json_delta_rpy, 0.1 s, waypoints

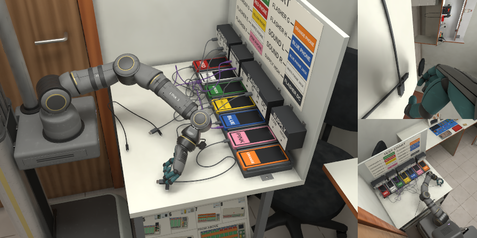R 369 -293 834, -72 14 -68, -19 -98 0, 15, tips 14 20 91, 14 59 92, 5 37 62. Base. Camera 255 -1091 1760, 16 74 -65, 97 -22 -1

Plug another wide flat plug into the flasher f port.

{"arm": {"position": {"x": -12.2, "y": 2.0, "z": -25.0}, "thumb": {"thumb_x": 0.0, "thumb_y": -0.2, "thumb_z": 0.0}, "index": {"index_x": 0.0, "index_y": -0.5, "index_z": -0.2}, "middle": {"middle_x": 0.0, "middle_y": 0.0, "middle_z": 0.1}}, "base": {"forward": 0.0, "left": -0.4, "turn_left": 0.0}}
